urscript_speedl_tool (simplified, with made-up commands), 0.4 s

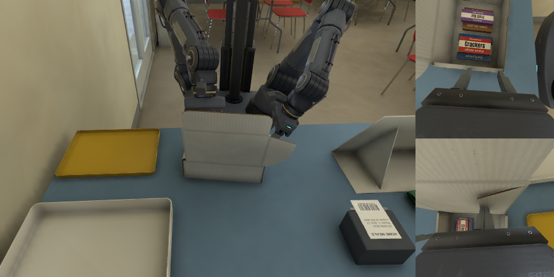R 1 494 598, 4 88 -48, -100 3 -2, 0. L 201 574 703, -46 89 4, 7 0 100, 60. Base. Camera 665, 1 63 77, 100 -1 0

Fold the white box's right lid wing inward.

right: speedl(in_tool([-0.068, 0.005, -0.050, -0.15, 0.00, 0.12]), a=5)
right: rq_move(244)
left: speedl(in_tool([0.000, -0.001, -0.001, 0.00, 0.00, 0.00]), a=5)
left: rq_move(117)
set_base([0.000, 0.000, 0.000])
